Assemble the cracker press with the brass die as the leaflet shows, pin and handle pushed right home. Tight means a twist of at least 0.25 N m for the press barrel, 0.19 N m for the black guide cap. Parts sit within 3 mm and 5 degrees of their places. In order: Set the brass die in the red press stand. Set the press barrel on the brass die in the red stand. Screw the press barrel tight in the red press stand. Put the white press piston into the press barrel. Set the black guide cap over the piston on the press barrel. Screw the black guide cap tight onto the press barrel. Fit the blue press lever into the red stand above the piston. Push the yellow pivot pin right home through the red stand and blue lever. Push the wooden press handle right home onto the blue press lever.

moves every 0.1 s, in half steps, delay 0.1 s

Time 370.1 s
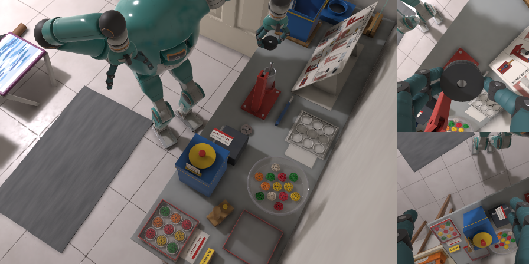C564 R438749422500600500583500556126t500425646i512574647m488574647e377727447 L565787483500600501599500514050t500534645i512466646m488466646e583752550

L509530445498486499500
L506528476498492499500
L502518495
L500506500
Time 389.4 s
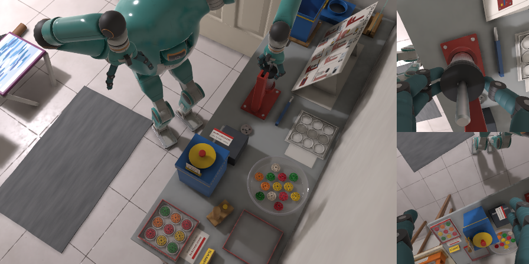C564 R438749422500600500583500556126t500425646i512574647m488574647e377726447 L567812469501600500556499417051t500535646i512466647m488466646e586761541

L499500502501602498500m500509499
L499500502500578500500
L500500500500550500500
L502500501500524500500
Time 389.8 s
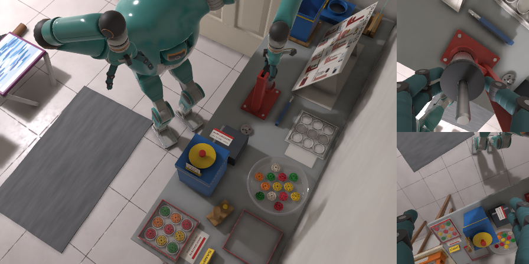C564 R438749422500600500583500556126t500425646i512574647m488574647e377726447 L566812469501600499498500400052t500535645i512466646m488467646e586763540

hold
hold
hold
L502500501500496500500t500494499i500505499m500504499
L504500500500492500500t500499500i500500501m500501500
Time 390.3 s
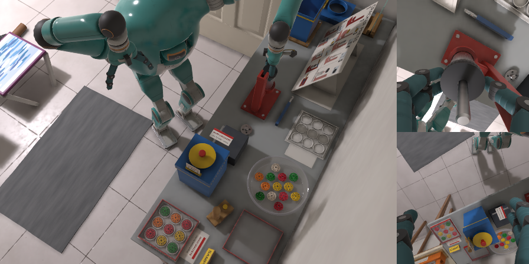C564 R437749422500600500583500556126t500425646i512574647m488574647e377726447 L566812469501600500489500401051t500535645i512466646m488467647e586764540

L504500500500490500500t500502500i500498500m500498500
L502500501498490499500t500503500i500497500m500497500
L502502501498492499500t500503500i500496500m500497500
L500500500500494500500i500498500
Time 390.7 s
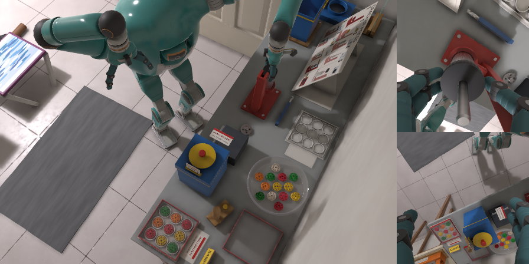C564 R437749422500600500583500556126t500425646i512574647m488574647e377726447 L567812470501600499496499400056t500538646i512464647m488465647e586764541

L500500500
Lm500498500
Li500499500m500498500
hold
L500498500
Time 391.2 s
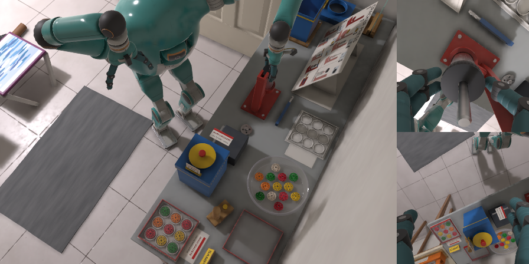C564 R438749422500600500583500556126t500425646i512574647m488574647e377726447 L567812470501600499499499400060t500539646i512462647m488462647e586764541

L500486500e495488496
L500472500
L500454500
L500442500
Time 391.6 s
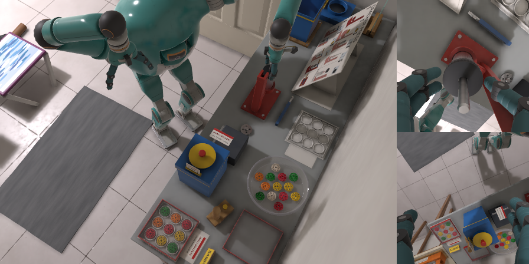C564 R438749422500600500583500556126t500425646i512574647m488574647e377727447 L567808470501600499499499400060t500539646i512462647m488462647e586762541

L499434497
L502434496501498498500t500496500i500504500m500504500
L508440488501492498500t500488500i500512500m500512500
L515448476500486500500t500488500i500512500m500512500
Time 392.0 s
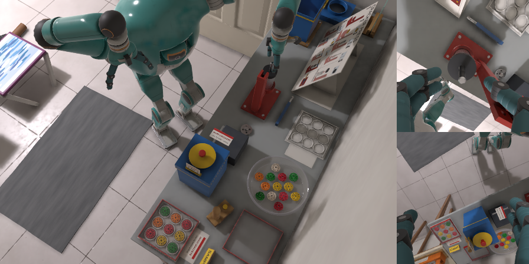C564 R438749422500600500583500556126t500425646i512574647m488574647e377727447 L567794469501600499500499400057t500538646i512463647m488463647e584758539

L527466459500480500500t500492500i500507500m500507500
L537484447500476500500t500496499i500503499m500503499
L539512443500472500500t500497500i500503500m500503500e489500456
L537540447500468500500t500497499e493508457
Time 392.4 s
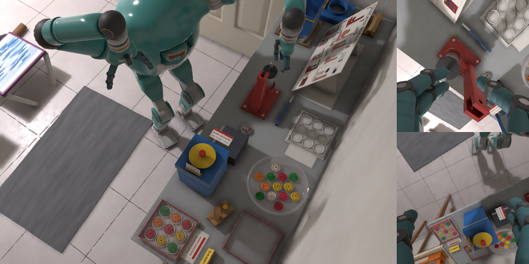C564 R438749422500600500583500556126t500425646i512574647m488574647e377727447 L572788461501600499513499401038t500528646i512472647m488473647e582755530

L535572448500460500500t500493498i500505499m500505499e499524464
L534596449500450500500t500499500i500501500m500501500e501534468
L530610457500446500500t500496499i500503499m500503499
L524616467498446499500t500503501i500499500m500499500
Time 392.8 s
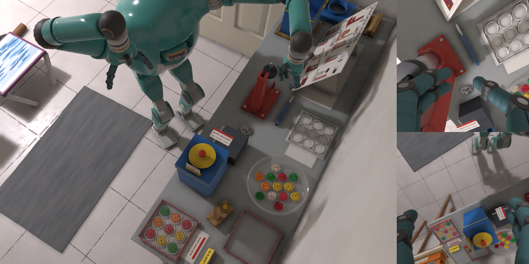C564 R438749422500600500583500556126t500425646i512574647m488574647e377726447 L581805448500600500547501412030t500523644i512476646m488476646e581760522

L517620477499446497500t500502501i500500501m500500501
L512620483500450500500
L505610489500460500500
L504592495498470499500
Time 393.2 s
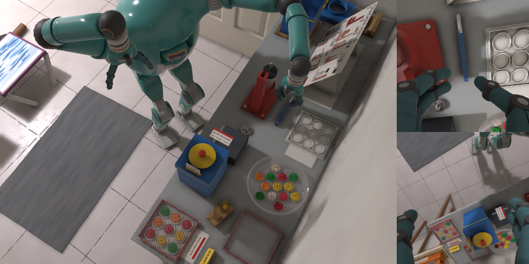C564 R438749422500600500583500556126t500425646i512574647m488574647e377726447 L584828444500600501575501433032t500525645i512476647m488476647e582771517

L501564498498482499500
L500538500500490500500
L500518500
hold
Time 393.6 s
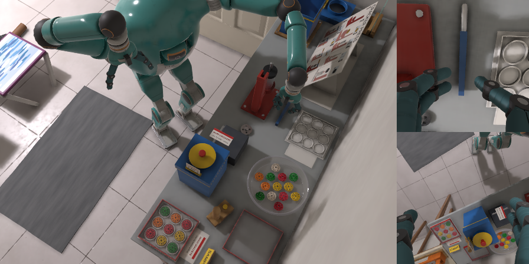C564 R438749422500600500583500556126t500425646i512574647m488574647e377726447 L585843443500600501584500446032t500525645i512476647m488476647e583777516

hold
hold
L503496508
L507494514498498499500
L510494518
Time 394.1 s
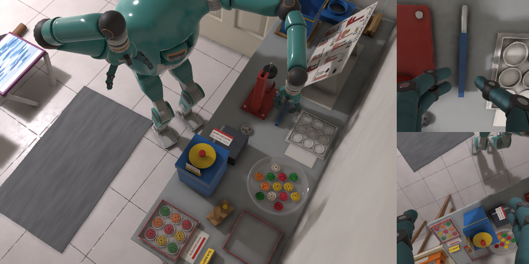C564 R438749422500600500583500556126t500425646i512574647m488574647e377726447 L585843444500600500585500447032t500525645i512476647m488476647e583777517

L508496517
L505498509
hold
L500500500
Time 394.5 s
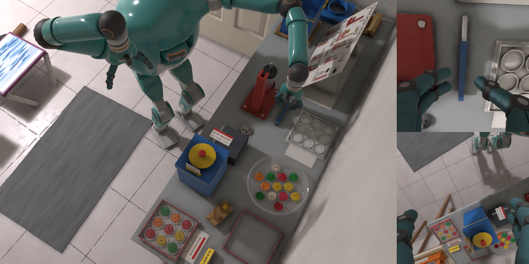C564 R438749422500600500583500556126t500425646i512574647m488574647e377726447 L587842446500600500585499447032t500525645i512476647m488476647e585777520

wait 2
L499506497
L496516494t500496500i500505500m500505500
L493530490499500502500t500495500
L492540488t500499500i500502500m500502500
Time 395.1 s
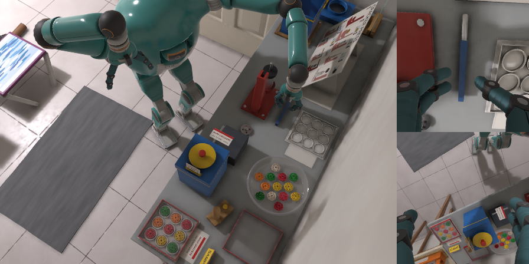C564 R438749422500600500583500556126t500425646i512574647m488574647e377726447 L586844446500600500585500447031t500525645i512476647m488477647e584777520

L495542491t500494498i500505498m500506498
L499538497t500497500i500504500m500504500
L500528500t500496500i500505500m500505500e499506493
L500520500t500497501i500504501m500504501
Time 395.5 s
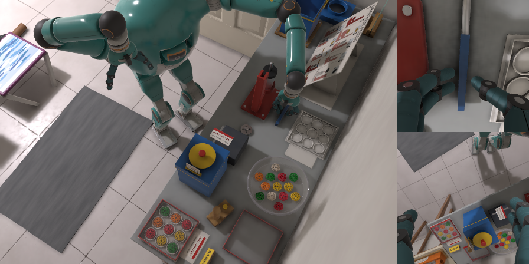C564 R438749422500600500583500556126t500425646i512574647m488574647e377726447 L585852444500600499585500447020t500519645i512482646m488483646e584782517

L500510500t500496501i500505500m500505500
Lt500496500i500505500m500506500
Lt500495500i500506500m500506500
Lt500495500i500506500m500501500
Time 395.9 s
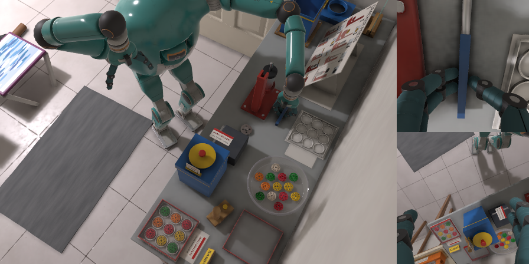C564 R438749422500600500583500556126t500425646i512574647m488574647e377726447 L585855444500600499585500447013t500516646i512486647m488486647e584782517

Lt500498499i500502499m500502499
Lt500490496i500507497m500508497
Lt500483491i500512493m500515493
Lt500479489i500516492m500518492
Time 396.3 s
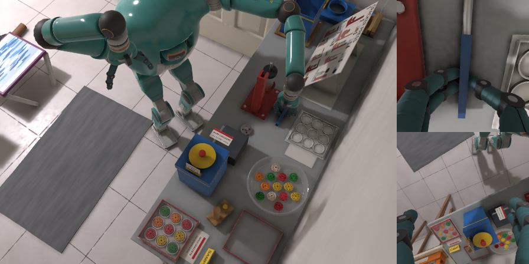C564 R438749422500600500583500556126t500425646i512574647m488574647e377726447 L585855444500600499585500447008t500514646i512489647m488489647e584782517

hold
Lt500479490i500516493
L500496500t500480490
L500488500
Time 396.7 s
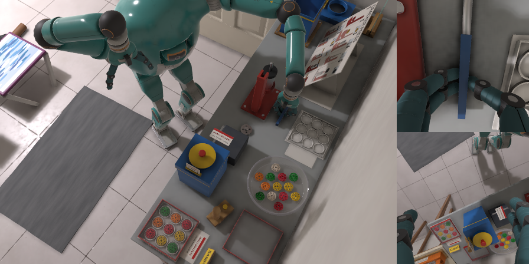C564 R438749422500600500583500556126t500425646i512574647m488574647e377726447 L586855444500600499585500447006t500513645i512490646m488490647e584782517

L500474500
L501454498
L499438497
L498420499502498501500
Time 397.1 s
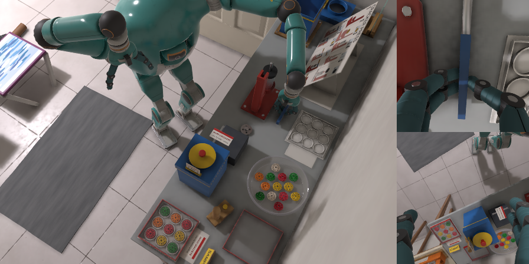C564 R438749422500600500583500556126t500425646i512574647m488574647e377726447 L586850444500600499585500447006t500513645i512489646m488490647e584780518

L498406499
L499392502
L497384503
L494380504
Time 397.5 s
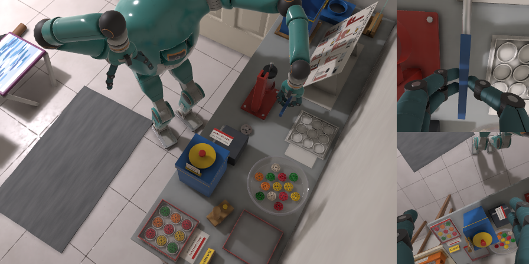C564 R438749422500600500583500556126t500425646i512574647m488574647e377726447 L585834444499600500585501448006t500513645i512489646m488490647e583772518

L490384507
L486382511e484446502
L479386517e483446503
L471392524e485452513
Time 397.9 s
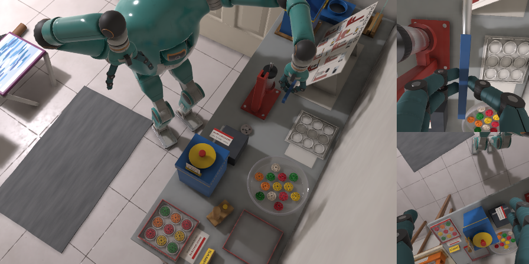C564 R438749422500600500583500556126t500425646i512574647m488574647e377726447 L584808446499600500585501448006t500513645i512489646m488490647e580761519

L461404533
L454428539
L449454545501498498500e496464538
L446482546e500472544
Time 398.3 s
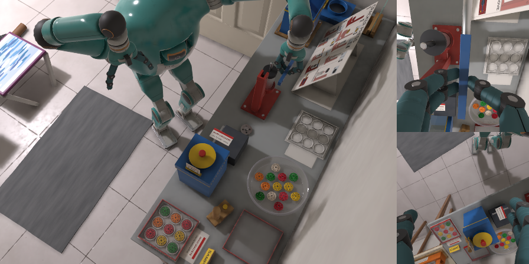C564 R438749422500600500583500556126t500425646i512574647m488574647e377726447 L575785453499600500585501448006t500513645i512489646m488490647e578752523

L447500544e505488542
L460512535501500503500
L475510522
L490506508
